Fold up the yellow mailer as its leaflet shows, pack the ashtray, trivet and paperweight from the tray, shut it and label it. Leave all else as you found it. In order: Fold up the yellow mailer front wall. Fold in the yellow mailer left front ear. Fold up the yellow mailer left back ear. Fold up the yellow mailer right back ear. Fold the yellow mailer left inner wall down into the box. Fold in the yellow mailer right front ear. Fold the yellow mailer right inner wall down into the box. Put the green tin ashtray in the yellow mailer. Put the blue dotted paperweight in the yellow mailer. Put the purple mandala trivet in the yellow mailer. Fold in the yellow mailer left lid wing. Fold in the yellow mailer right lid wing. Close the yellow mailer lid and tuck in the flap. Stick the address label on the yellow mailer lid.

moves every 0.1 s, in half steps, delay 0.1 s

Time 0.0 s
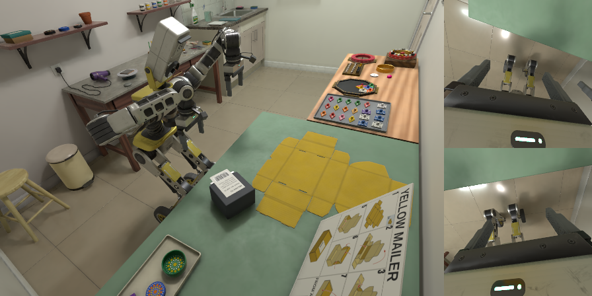C539 R457637440500600500452500412110e395594405 L505615502500600500452500412110e500574573

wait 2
L498502496498500502500
L495504490496498504500
L491508484492496504500
L487510477490494505500
L483512473486494509500
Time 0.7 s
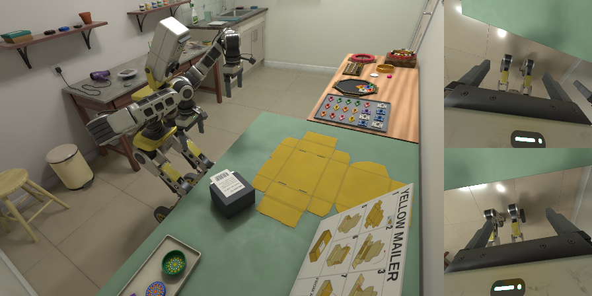C539 R457637440500600500452500412110e395594405 L504617500498600496454495412110e500575573

L480514467483492511500
L474514461479490515500e506508502
L470512454477488517500
L466510450477484521500
L461508448475482525500
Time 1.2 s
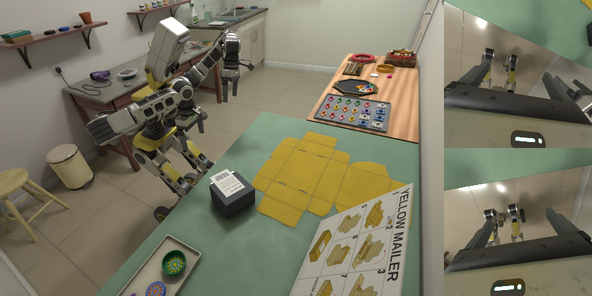C539 R457637440500600500452500412110e395594405 L497620489486596478464474410110e502577573

L459504444473480529500e514516505
L455496444470478533500e512516505
L455490442472476537500e514520505
L455484442472474543500e516524503
L455478444472470547500
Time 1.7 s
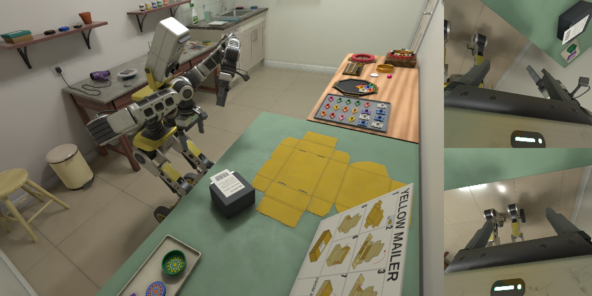C539 R457637440500600500452500412110e395594405 L484619473465577448499444417110e507583573

L459470446471468551500
L465462448473468557500
L472456453475466561500
L482452457477464565500
L492448464479464569500
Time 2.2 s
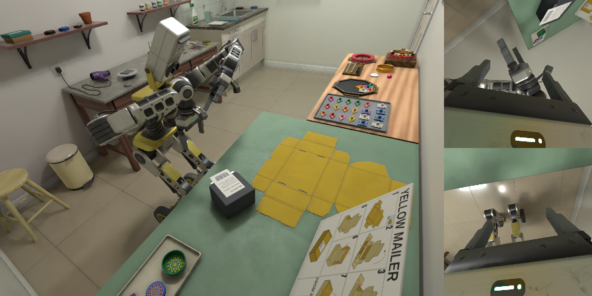C539 R457637440500600500452500412110e395594405 L475609460454539420555442440110e511590575

L505448470480464571500
L517448477480462573500
L531452484482462577500
L545460490482462579500
L556470499482462579500e516540507
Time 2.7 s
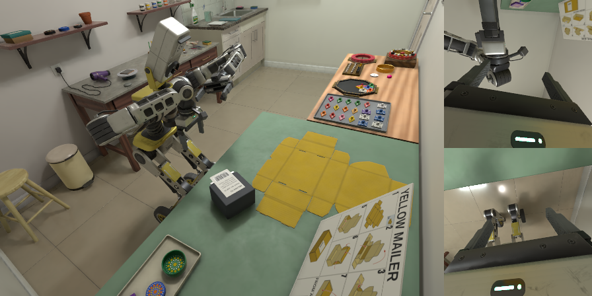C539 R457637440500600500452500412110e395594405 L481596454473498404596490473110e514598576

L566480509482462579500e512534509
L574486506485460569500e508522498
L581492488494452550500e503502476
L583508476506446532500e496482458
L591524485514442531500e492474456
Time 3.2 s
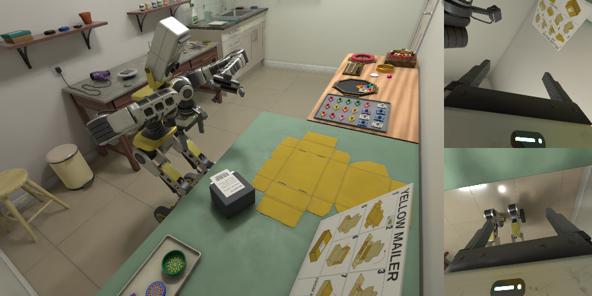C539 R457637440500600500452500412110e395594405 L499593453515484402591540507110e516603575

L608532503516444543500e493480472
L617538522513446557500e497490486
L610546534511448561500
L592552543511450561500
L572556548511454559500
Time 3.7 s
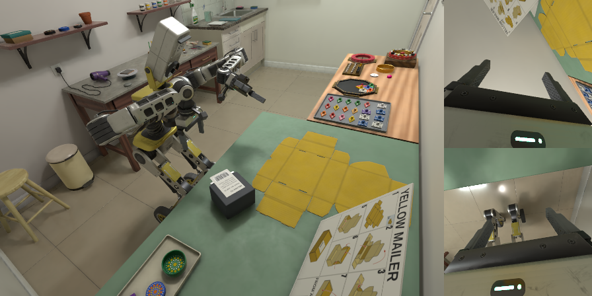C539 R457637440500600500452500412110e395594405 L529605458562519424544572554110e515598569

L552560551513458557500
L535560552515460555500
L523564557515462555500
L515570565513462557500
L509570569511464555500
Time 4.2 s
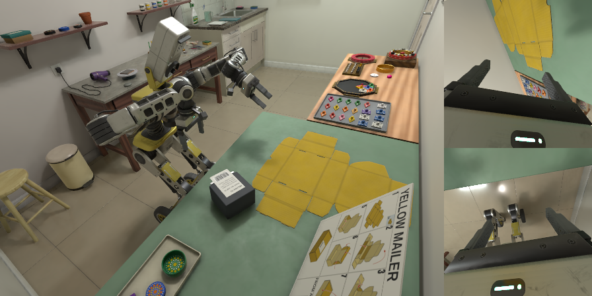C539 R457637440500600500452500412110e395594405 L538622473564562454481570569110e515599568

L499562566511466553500e501504514
L489556562512470549500
L483546555512474543500
L480538549512478539500
L478530543512480535500
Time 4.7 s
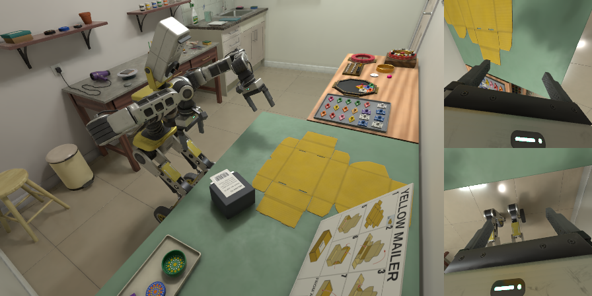C539 R457637440500600500452500412110e395594405 L535636489541588477438545564110e516602572

L478522537510484531500
L478516531509486526500
L483512525507488522500
L485510519505492518500
L489506515503494512500
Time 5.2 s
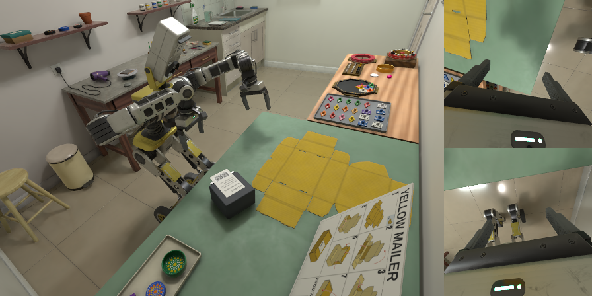C539 R457637440500600500452500412110e395594405 L530640497521597488422524558110e517604574

L494504510504496508500
L496502504
hold
hold
B501500500
B508500500
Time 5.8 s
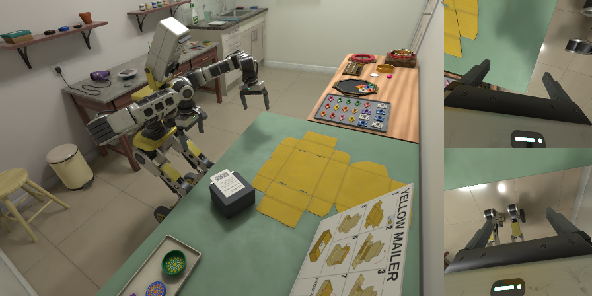C539 R457637440500600500452500412110e395594405 L529641498518598490421520557110e517604574

B522500500
B538500500
B550500500
B556500499
B558500499
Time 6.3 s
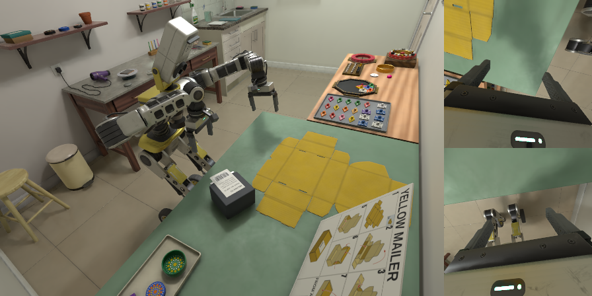C539 R472637432500600500452500412110e413594396 L544640490518598490421521557110e534604564

B555500499
B546500500
B533500500
B518500500
hold
